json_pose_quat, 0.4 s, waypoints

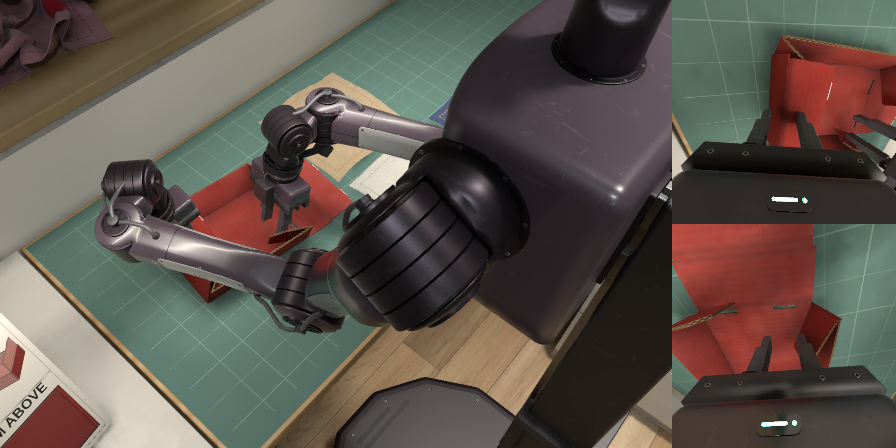R 476 18 42, 2 18 -98, -99 12 0, 36. L 536 181 71, 0 -22 -97, -11 -97 22, 37. Base. Camera -75 503 979, 39 -47 -79, -74 -67 3
{"right": {"position": [0.476, 0.018, 0.042], "rotation": [0.068, -0.660, 0.746, 0.062], "gripper": 0.036}, "left": {"position": [0.536, 0.181, 0.071], "rotation": [0.112, 0.992, -0.052, 0.005], "gripper": 0.037}, "base": [0.000, 0.000, 0.000]}

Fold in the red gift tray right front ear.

{"right": {"position": [0.476, 0.017, 0.041], "rotation": [0.068, -0.660, 0.746, 0.063]}, "left": {"position": [0.531, 0.183, 0.062], "rotation": [0.103, 0.993, -0.056, -0.002], "gripper": 0.036}}
